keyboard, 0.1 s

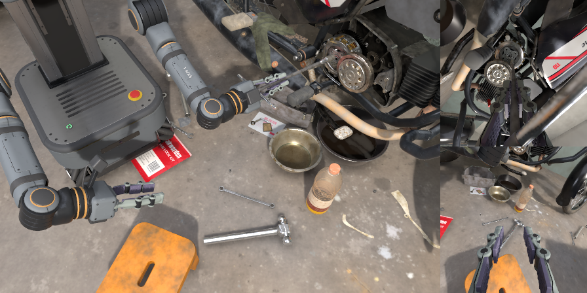R -169 710 363, 77 50 39, 58 -32 -75, 36. L 154 689 694, 83 6 55, -35 -73 59, 8. Camera 1109, -1 82 57, 100 2 0

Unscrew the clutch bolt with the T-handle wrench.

L> a1 r1 s1 i10 e1 j7 x8
